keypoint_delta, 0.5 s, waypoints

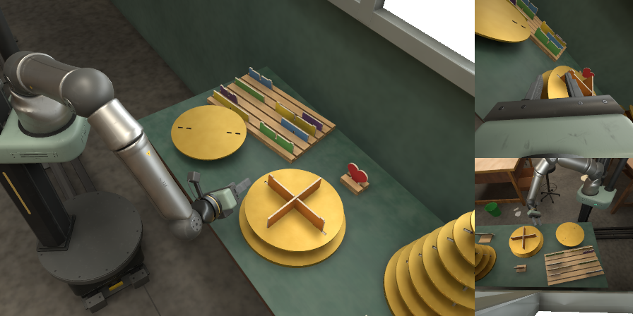R 9 939 713, 56 32 76, 71 -66 -24, 44. Base. Camera 1054, 0 76 65, 100 0 0

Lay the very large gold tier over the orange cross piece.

R462540519477473523440441550 B500500500
